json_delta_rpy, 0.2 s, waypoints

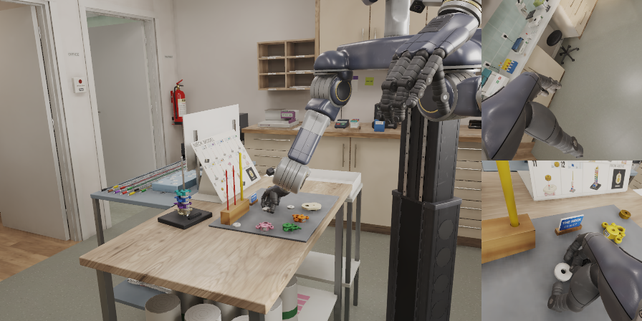R 165 -525 5, 41 -4 -91, -9 -100 0, 24, tips 17 19 106, 17 74 107, 6 44 74, -10 40 66, -22 39 60. L 363 380 499, 0 0 -100, -100 0 0, 96, tips 15 12 123, 21 -106 124, 4 -106 125, -13 -107 122, -28 -104 102. Base. Camera 831 805 565, -38 -90 -23, -92 40 -4

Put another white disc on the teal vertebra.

{"right": {"position": {"x": -0.2, "y": -0.1, "z": -1.2}, "rotation": {"roll": 0.1, "pitch": 0.1, "yaw": -0.1}, "grip": 0.22, "thumb": {"thumb_x": 0.0, "thumb_y": 3.0, "thumb_z": 0.0}, "index": {"index_x": 0.0, "index_y": -4.0, "index_z": 0.0}, "middle": {"middle_x": 0.0, "middle_y": 0.0, "middle_z": 0.1}, "ring": {"ring_x": 0.0, "ring_y": 0.0, "ring_z": 0.1}, "little": {"little_x": 0.3, "little_y": 0.0, "little_z": -0.7}}, "left": {"position": {"x": 0.4, "y": -0.2, "z": -0.1}}, "base": {"forward": 0.0, "left": -0.1, "turn_left": 0.0}}
